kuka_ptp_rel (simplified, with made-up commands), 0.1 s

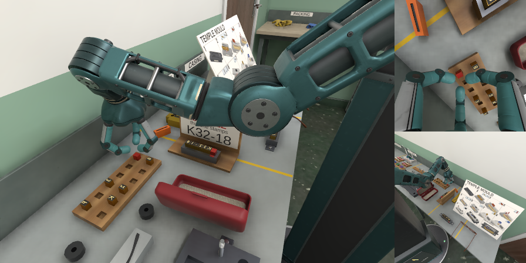R joints 55 39 68 -38 -97 -113, 318 -449 45, -2 6 -100, 65 76 4, 22, tips 0 -19 137, 17 10 136, -16 10 137. Torso joints 668. Base. Camera 497 -52 395, -57 -57 -59, -71 71 0

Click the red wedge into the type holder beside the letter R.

GRIP(21.8)
